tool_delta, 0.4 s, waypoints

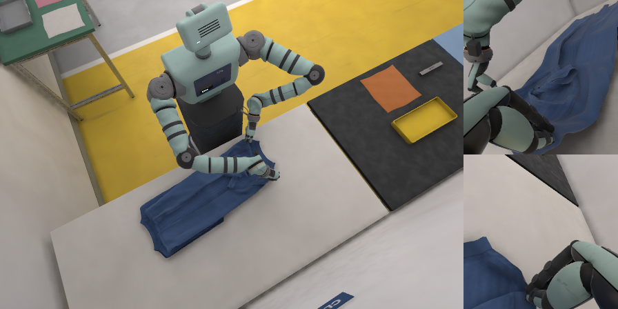R 162 1172 334, -6 100 1, 98 6 -18, 0, tips 11 29 103, 17 32 101, 3 38 105. L 46 1172 540, -24 95 -19, -8 17 98, 0, tips 11 -34 104, 17 -43 106, 3 -46 104. Base. Camera 2051, -2 93 36, 100 3 0

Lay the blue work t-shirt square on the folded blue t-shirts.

R432433384499500501500t505527488i499489493m501489493 L606428415494490501500t503486495i499512495m500502499 B500500500
